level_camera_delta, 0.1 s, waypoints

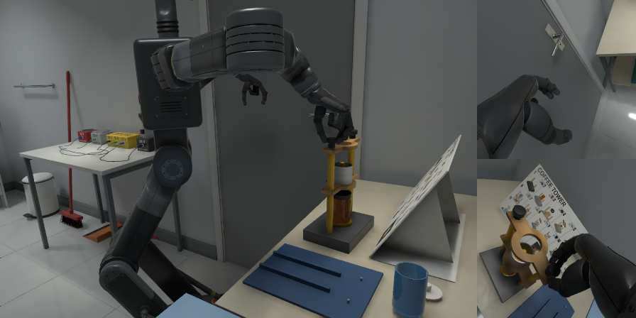R 238 194 867, 0 100 1, 99 0 -13, 20, tips 14 28 124, 24 63 125, 7 63 125, -10 41 57, -22 41 52. L 64 159 1540, 0 100 0, -97 0 -24, 70, tips 15 -4 124, 24 -89 126, 6 -90 126, -10 -40 66, -22 -39 59. Base. Camera 503, -1 27 96, 100 5 0

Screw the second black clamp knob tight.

R501499501499537500486t503514496i499492498m500493497r500500500l500500500 L500500500500501500501t500500500i500500500m500500500r500500499l500500500 B499500499
